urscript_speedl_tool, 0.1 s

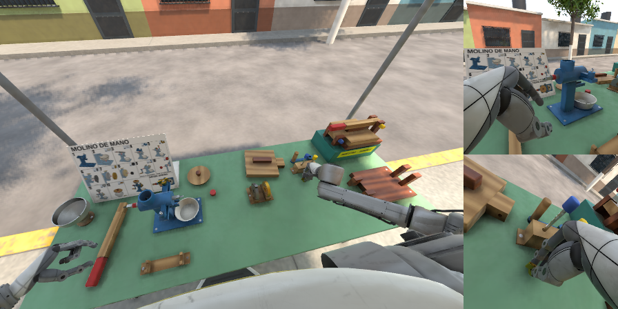R 406 722 459, 0 100 0, 22 0 98, 0, tips 17 41 134, 26 57 136, 6 59 135, -11 45 61. L -465 596 85, 63 72 30, 5 34 -94, 20, tips 14 -25 134, 17 -76 135, 7 -47 80, -10 -43 71. Base. Head -12 49. Camera 758, 0 75 66, 100 0 0

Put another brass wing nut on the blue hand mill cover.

speedl(in_tool([0.124, -0.029, -0.105, 0.01, 0.01, -0.07]), a=5) # right
rq_move(255) # right
set_thumb([0.000, 0.000, 0.000]) # right
set_index([0.000, 0.000, 0.000]) # right
set_middle([0.000, 0.000, 0.000]) # right
set_ring([0.000, 0.000, 0.000]) # right
speedl(in_tool([0.000, 0.000, 0.000, 0.00, 0.00, 0.00]), a=5) # left
rq_move(206) # left
set_thumb([0.000, 0.000, 0.000]) # left
set_index([0.000, 0.000, 0.000]) # left
set_middle([0.000, 0.000, 0.000]) # left
set_ring([0.000, 0.000, 0.000]) # left
set_base([0.000, 0.000, 0.00])
set_head([0.00, 0.00])
